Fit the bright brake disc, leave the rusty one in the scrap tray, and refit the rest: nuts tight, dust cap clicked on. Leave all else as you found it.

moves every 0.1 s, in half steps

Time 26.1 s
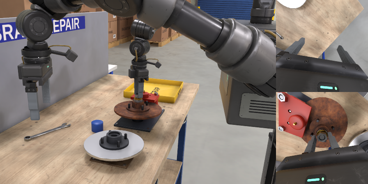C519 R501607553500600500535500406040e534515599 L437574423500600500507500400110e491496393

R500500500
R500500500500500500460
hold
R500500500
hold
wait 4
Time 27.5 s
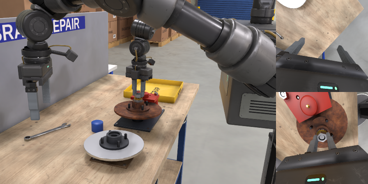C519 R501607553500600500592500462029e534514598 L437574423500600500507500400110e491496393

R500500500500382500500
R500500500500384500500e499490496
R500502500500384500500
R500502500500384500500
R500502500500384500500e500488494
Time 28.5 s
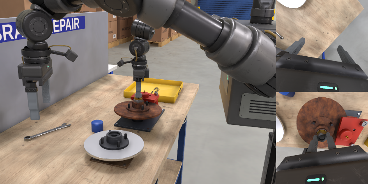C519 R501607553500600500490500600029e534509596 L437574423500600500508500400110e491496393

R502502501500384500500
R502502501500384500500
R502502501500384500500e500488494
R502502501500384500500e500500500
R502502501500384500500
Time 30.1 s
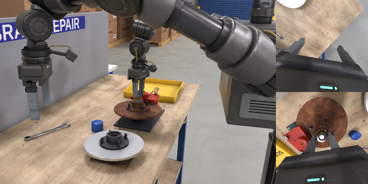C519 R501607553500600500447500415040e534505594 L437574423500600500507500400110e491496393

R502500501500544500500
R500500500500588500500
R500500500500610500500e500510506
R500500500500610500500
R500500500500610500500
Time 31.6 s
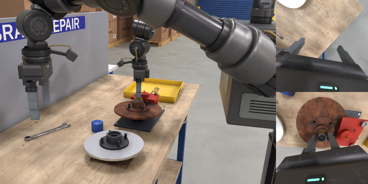C519 R501607553500600500509500600040e534512598 L437574423500600500507500400110e491496393

R500500500500610500500
R500500500500612500500
R500500500500612500500
R500500500500612500500e500504500
R500500500500610500500
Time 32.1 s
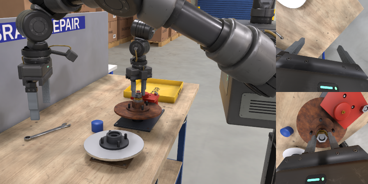C519 R501607553500600500588500547040e534514599 L437574423500600500508500400110e491496393

R502498499500610500500
R502498501500610500500
R500500500501612498500e498506501
R500500500500612500500e498486493
R500500500500610500500e500482494
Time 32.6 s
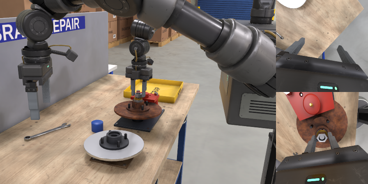C519 R501607553500600500588500453040e534515599 L437574423500600500507500400110e491496393

R500500500500606500500
R501498498500580500500
R500498500500550500500
R500498500498524499500
hold
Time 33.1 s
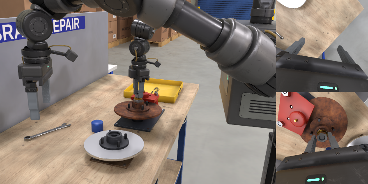C519 R501607553500600500545500411040e534515599 L437574423500600500508500400110e491496393

R502500501500502500500
R502500501500500500460
hold
hold
hold
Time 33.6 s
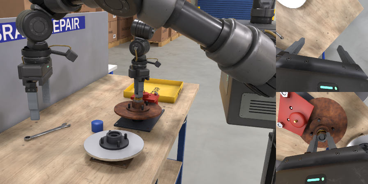C519 R501607553500600499544499410029e534515599 L437574423500600500508500400110e491496393

hold
hold
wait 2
R500500500500456500500e499492496
R500500500500410500500
R500500500500386500500
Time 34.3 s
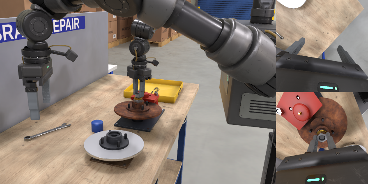C519 R501607553500600500576499435029e534514599 L437574423500600500507500400110e491496393

R500500500500386500500e500488494
R500500500500388500500
R500500500499386502500
R501500498499386502500
R501500498500386500500e499488496
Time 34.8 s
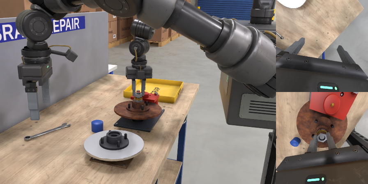C519 R501607553501600500596499529029e534512598 L437574423500600500507500400110e492496393

R501500498500386500500
R501500498499386502500
R502500499500386500500e501488496
R502500499500386500500
R502502499498386499500
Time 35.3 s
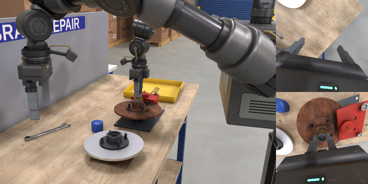C519 R501607553500600500535499594029e534509596 L437574423500600500508500400110e491496393

R502502501498386499500e501490496
R502502501500386500500
R502502501500386500500
R502502501498386499500
R502502501498384499500
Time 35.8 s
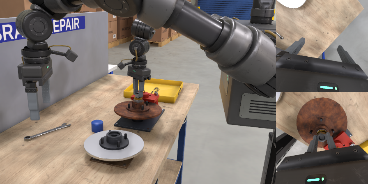C519 R501607553500600500432500573029e534507595 L437574422500600500508500400110e491496393

R502502501500386500500e501508504
R502502501500386500500
R502502501498386499500
R501502502500384500500
R501502502500386500500e500490494
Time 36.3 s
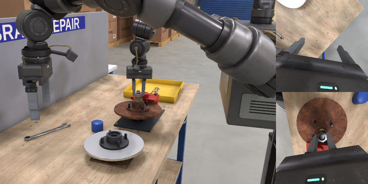C519 R501606553500600500402500481029e534507595 L437574422500600500507500400110e492496393

R501502502501384498500
R499502502500386500500
R499502502500394500511
R499502502500432500500
hold
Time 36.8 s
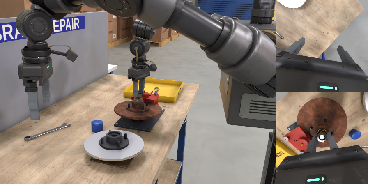C519 R501607553500600500446500416040e534505594 L437574423500600500507500400110e491496393

hold
hold
hold
R501500498500544500500e499498498
R500500500501588498500
R500500500501610498500
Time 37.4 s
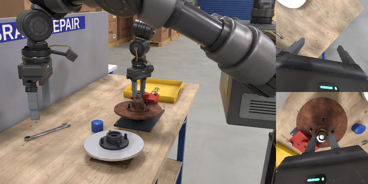C519 R501607553500600500424500435040e534505594 L437574423500600500507500400110e491496393

R500500500500612500500
R502500501500610500500e501508504
R502500501500610500500
R500498500500612500500
R500500500500612500500
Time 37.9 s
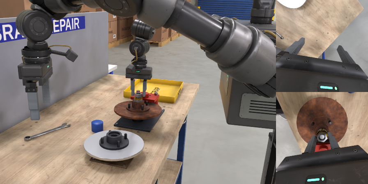C519 R501607553500600500404500527040e534508596 L437574423500600500507500400110e491496393

R500500500500612500500e499506502
R500500500500610500500
R500500500502610501500
R502500501500610500500
R501500498500610500500e499506502
